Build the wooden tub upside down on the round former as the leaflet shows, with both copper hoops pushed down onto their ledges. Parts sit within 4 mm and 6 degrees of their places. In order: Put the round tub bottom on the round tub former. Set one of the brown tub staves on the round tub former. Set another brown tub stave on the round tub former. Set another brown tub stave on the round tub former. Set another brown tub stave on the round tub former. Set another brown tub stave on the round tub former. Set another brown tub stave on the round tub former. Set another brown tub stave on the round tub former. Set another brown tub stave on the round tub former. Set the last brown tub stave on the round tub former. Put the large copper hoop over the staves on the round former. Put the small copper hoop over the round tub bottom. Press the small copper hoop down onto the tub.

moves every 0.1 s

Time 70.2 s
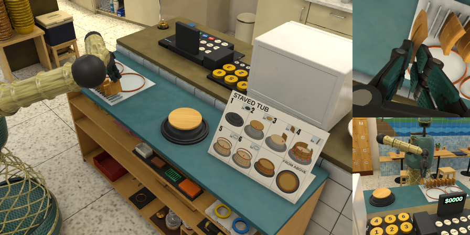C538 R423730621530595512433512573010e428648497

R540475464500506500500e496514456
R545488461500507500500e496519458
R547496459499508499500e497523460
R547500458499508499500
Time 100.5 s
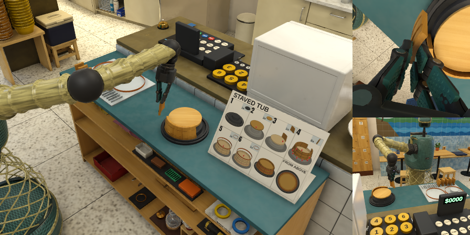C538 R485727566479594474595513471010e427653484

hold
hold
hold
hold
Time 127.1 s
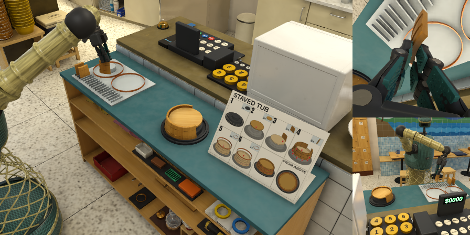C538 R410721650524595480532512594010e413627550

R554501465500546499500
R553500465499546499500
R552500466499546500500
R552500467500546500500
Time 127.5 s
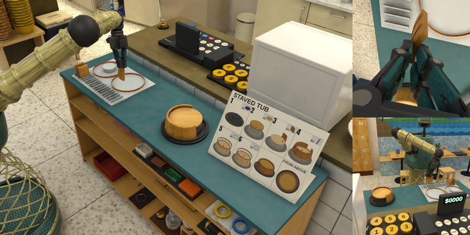C538 R433721635505595468586513550010e418630540

R552500467500546500500
R550500468500545500500
R549500469500545499500
R549499469500545499500
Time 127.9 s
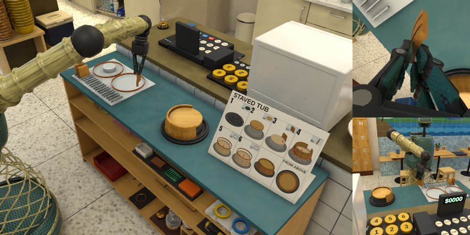C538 R456721621483594472597513482010e423635529

R550499470500545500500
R550499471500545500500
R549500472500545499500
R549499472500545499500
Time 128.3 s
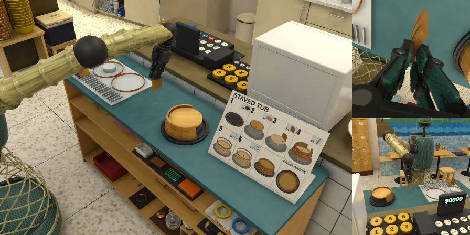C538 R478721608468594490563513423010e426641519

R550499473500546499500
R551500474500546499500
R552500474501545499500
R552499474501545499500
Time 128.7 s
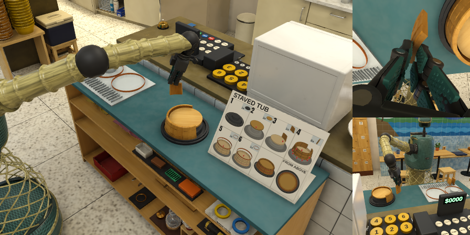C538 R502721596469594513497512401010e429646512

R552499474500545499500e506516484
R552499475500545499500e507517486
R549503477500540499500e506519488
R542506480500533499500
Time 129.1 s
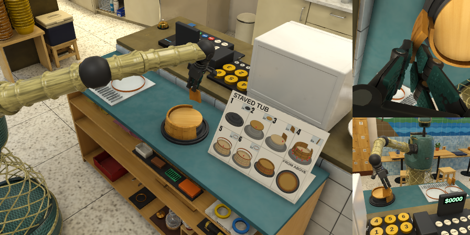C538 R522721586481594527444512418010e431654506

R528513485500522499500
R514517492500510499500
R505511497500503499500
R500502501
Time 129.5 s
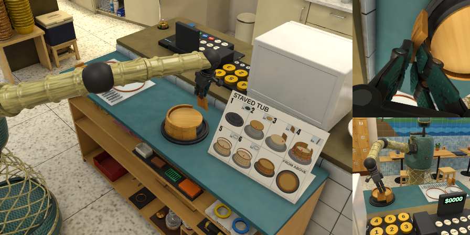C538 R531728580487594531427512432010e433658505

R497498502
hold
hold
hold
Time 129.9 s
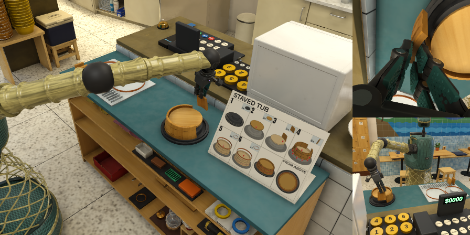C538 R531727581487594530427512432010e432657505

R497499502
R496499502
hold
hold
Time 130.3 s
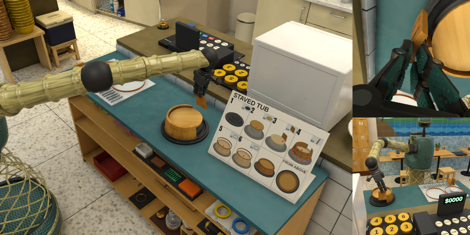C538 R529727582488594530428512432010e432657505

hold
R501501499
hold
R497506498
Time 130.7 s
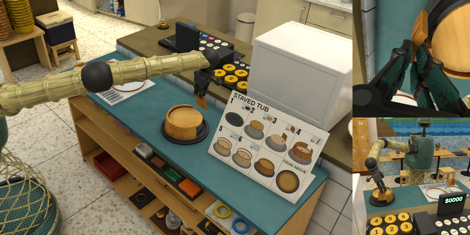C538 R530728581487594531428512432010e433658505

R493512495
R491516492501499500500
R493517492
R496513494
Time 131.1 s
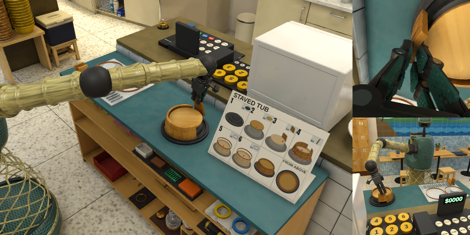C538 R527735578487594531428513432010e432659499

R498505498
hold
hold
hold
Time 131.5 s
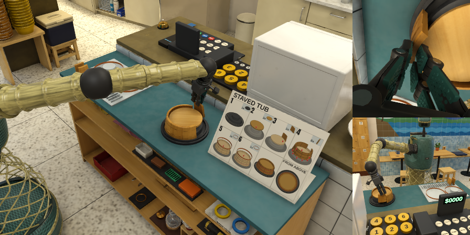C538 R527736578487594531428513432010e432660498

hold
hold
R499499499
hold
R499499500
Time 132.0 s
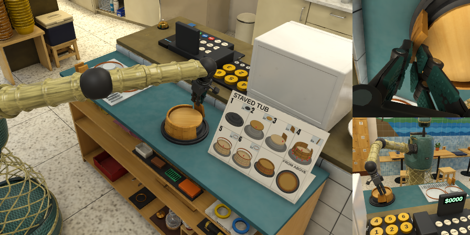C538 R527736577487594531428513432010e432659498

hold
hold
R497507499500499500500
R494515497500498500500
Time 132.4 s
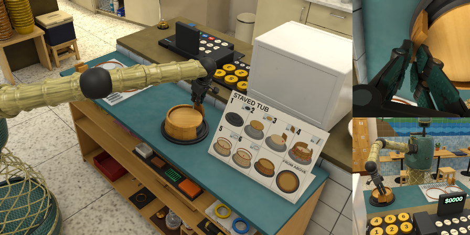C538 R527736577487594531428513431010e432660498

R495516497
R498512498501499500500
R500507499
hold
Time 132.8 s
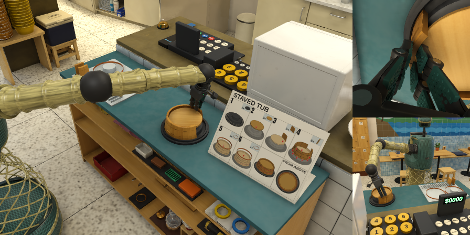C538 R525742576486594531430513430010e433662496

hold
hold
R498498501499500500510
R498498501499500500508
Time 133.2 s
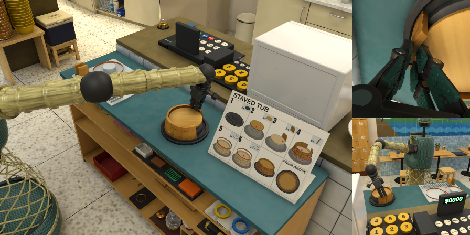C538 R525743576486594531430513430010e433662496

hold
hold
R499497501
R498487501501499500500
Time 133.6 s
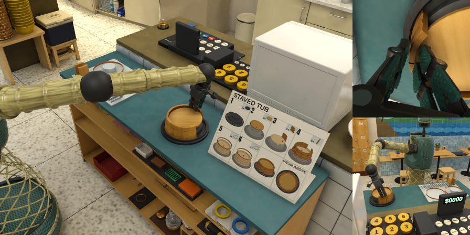C538 R525742576486594531430512430018e433662497

R494476503501496500500
R479477511500484500500
R462486521499471500503
R452493527499462499500
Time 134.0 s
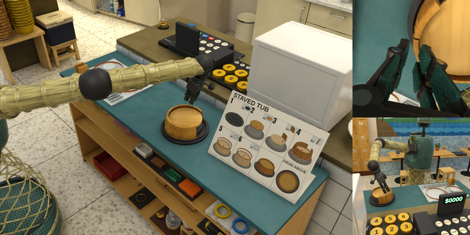C538 R517734581479594527448513415018e432658497

R446497530499458500500
R444498531499456500500
R445500532499455500500
R446501531499455500500
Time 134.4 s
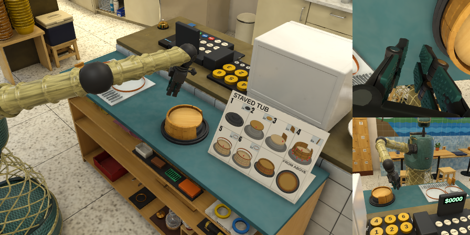C538 R494733594468594509511513401021e431654503

R447501530499455501500
R449501529499455501500
R451501530500455501503
R452502530500456501500
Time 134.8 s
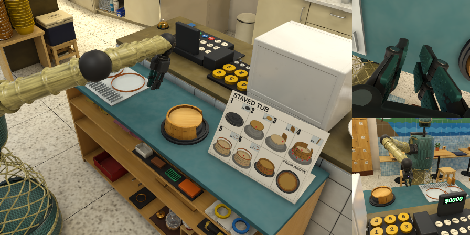C538 R471733608470594485572512432022e431651514

R451500531499456500500
R449498534499456500500
R449498534500456500500
R451499534500456500500
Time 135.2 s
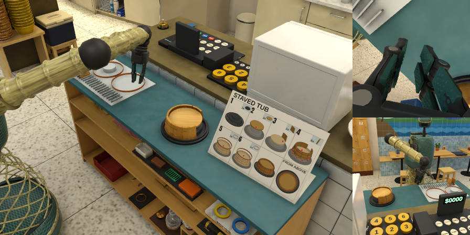C538 R452733620483594470598512484024e428645527

R451499534500456500500
R449499536500457500503
R449499536500457500500
R449499536500456500500
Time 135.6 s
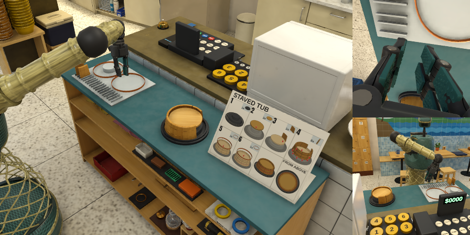C538 R427733638509594467582512556027e423641542

R449500536500456501500
R448500537500456501500
R448499537500456500500
R447499537500457500500
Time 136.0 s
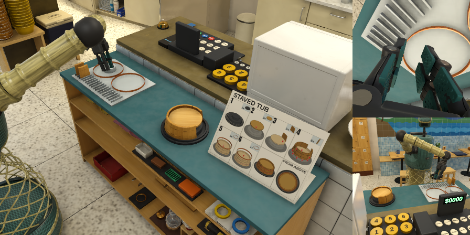C538 R404732654527594480527513595027e418637556

R446499537500457500503
R446499537500456500500
R446500536500457501500
R450503533500461501500
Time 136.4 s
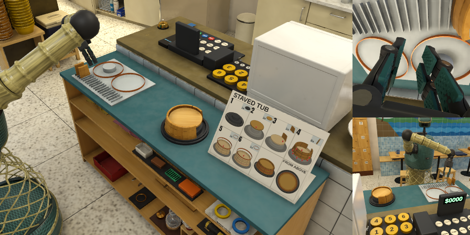C538 R380732670534594501462513592030e411636569

R457508528500467500500
R471514520501479500500
R483519511501490501500
R494514504
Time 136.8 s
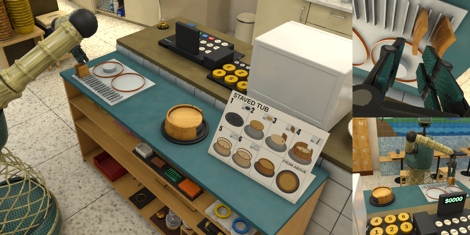C538 R366738679531594512433513573030e408639578

R499504501
R500499500
hold
hold
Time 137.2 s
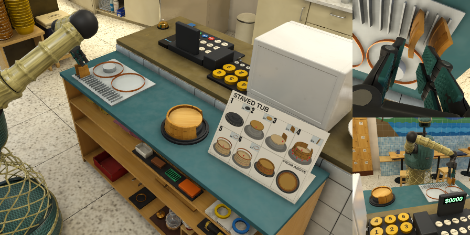C538 R365739679531594513433512573030e408640578

hold
R501500500
R502501499500499500500
hold
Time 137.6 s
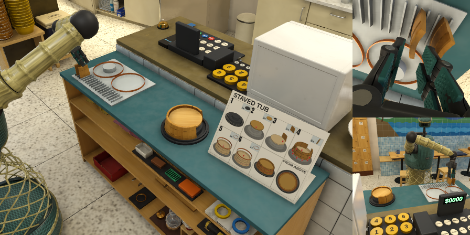C538 R366739679531594513432512572030e409640578

R500500500500500500500
hold
hold
R501506500500500500494
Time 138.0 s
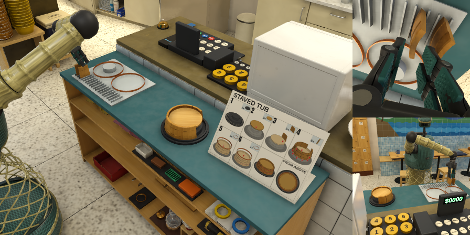C538 R366740679531594513432512572030e409640578

R503512501500499500488
R502510501
R501505501500500500482
hold
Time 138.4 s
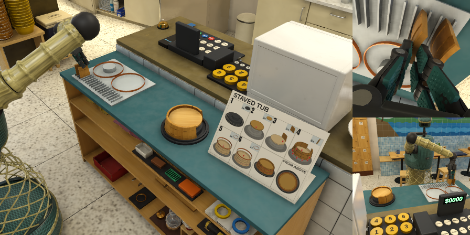C538 R367743680531594513432512572010e409642579

hold
hold
R500498500
R500487499500501500500
R502474498500503500500
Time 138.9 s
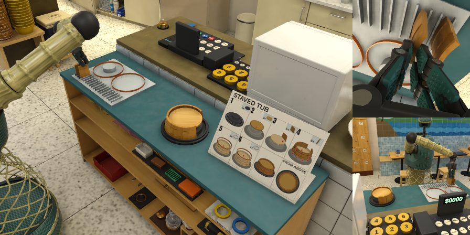C538 R367739680531594513433512573010e409641578

R509465493500512500500e499486488
R519463487500523500500
R530465480500532500500
R537470474500539500500
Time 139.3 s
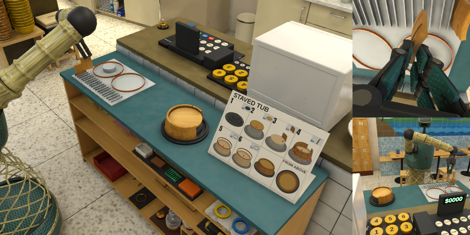C538 R375726674533594503458512590010e409634571

R545482467500544500500
R551493463500546500500
R554499462500546501500
R553500461500547500500
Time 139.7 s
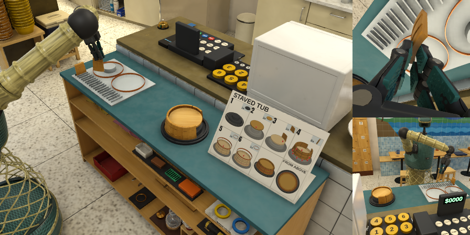C538 R396721659527595482524512596010e413631558

R552500461499547500500
R551500461499546500500
R551500462500546500500
R550500462500546500500
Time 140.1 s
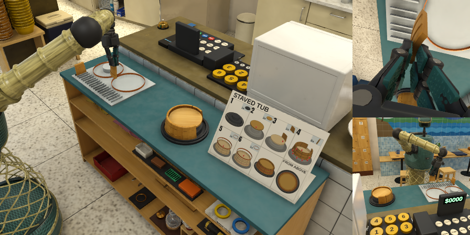C538 R422721640505595468586512550010e419633544

R549500463500546500500
R548500464500545500500
R548499465500545500500
R547499465500545499500
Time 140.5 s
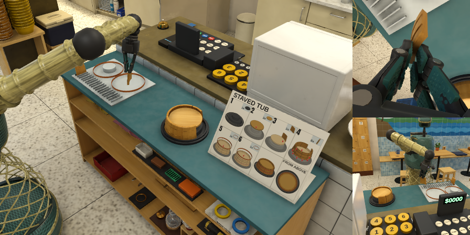C538 R443721624482594472598513482010e424637528

R547500466500545499500
R547500467500545500500
R548499468500545500500
R548499468500545500500
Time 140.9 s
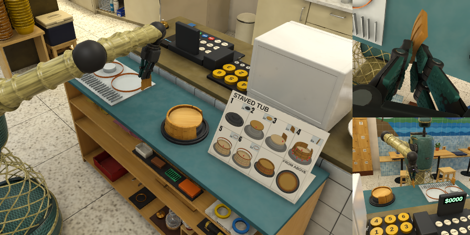C538 R465721609468594489563513423010e427642513

R548499469500545499500
R549499469500545499500
R549499469500545499500
R550500470501546499500
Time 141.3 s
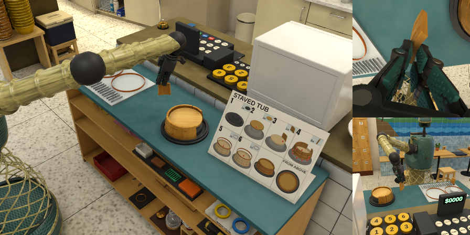C538 R487721595469594512498512401010e427646499

R551499470501546499500
R551499470500545500500
R551499470500545500500
R552498471500545499500
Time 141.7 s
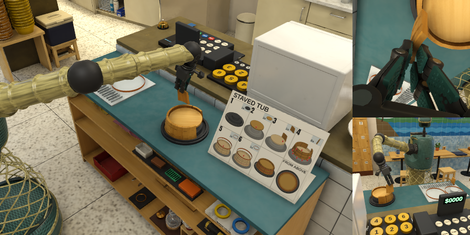C538 R510721581483594530434512425010e427649490

R553498470500545499500
R553499470500545499500
R548501472499541499500
R541504476499534498500
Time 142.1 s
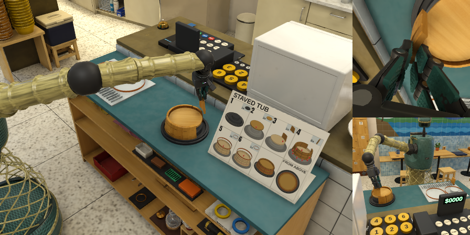C538 R533722568504594533403511480010e427649489

R527511484499522498500
R513516491499510499500
R504511498499503499500
hold
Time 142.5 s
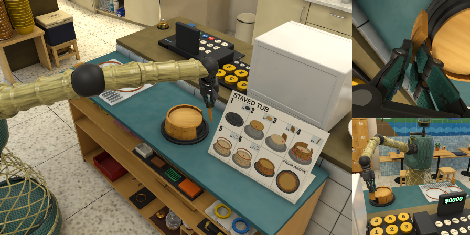C538 R540728563510594532401512495010e428650491

hold
hold
hold
R497499502500500500500
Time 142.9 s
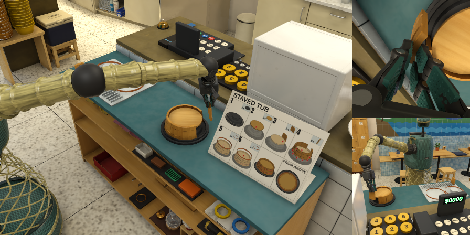C538 R540727564510594531401512495010e427649490

R495503502
R490512501
R487519501501499500500e502510492
R486522501
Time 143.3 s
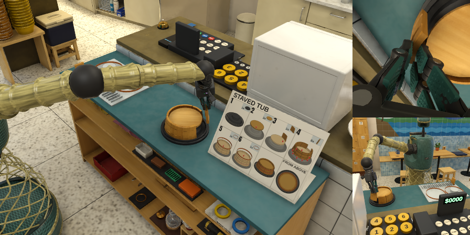C538 R536732564510594532401512494010e427649488

R488522501501498500500
R491520501
R495516500500499501500
R498513499
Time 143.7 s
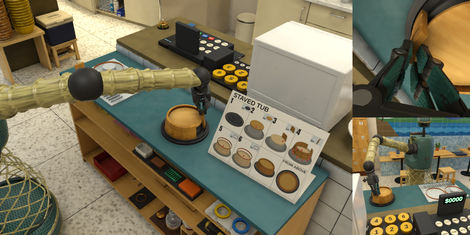C538 R532741565509594533401512492010e427652486

R500509499
R500504499
hold
hold
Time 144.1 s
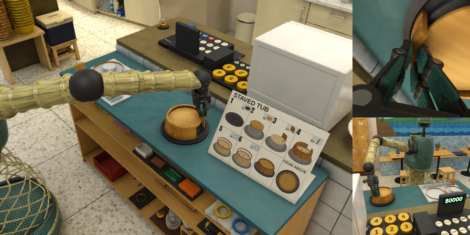C538 R532742565508594533401512492010e428654486

hold
hold
R498498501
R497497502
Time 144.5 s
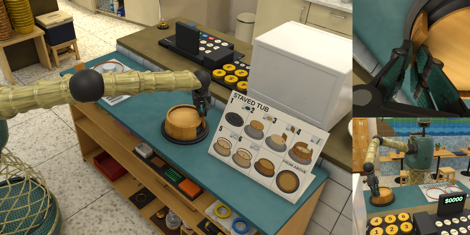C538 R532742565508594533401511492010e428653486

hold
R497498501
hold
hold
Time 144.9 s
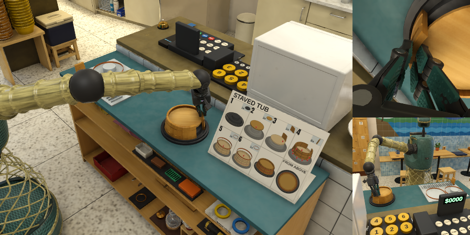C538 R532742565508594533401512492010e427652485

R498499501500499500510
R498499501500499500508
hold
hold
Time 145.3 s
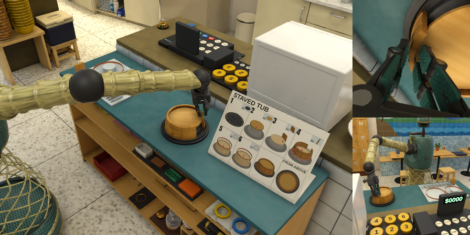C538 R532742565508594533401511492018e427652485

R499499501
R498490501
R496477501500499500500
R483476509500488500500
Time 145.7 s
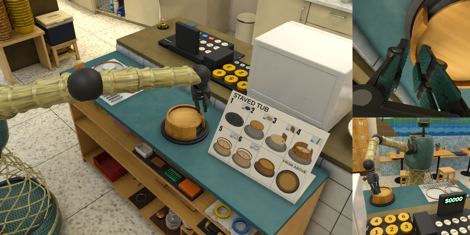C538 R531737565508594533401511491018e426651485

R467484520499475500500
R455493528499465500500
R448498533500458500503
R446500533500455500500
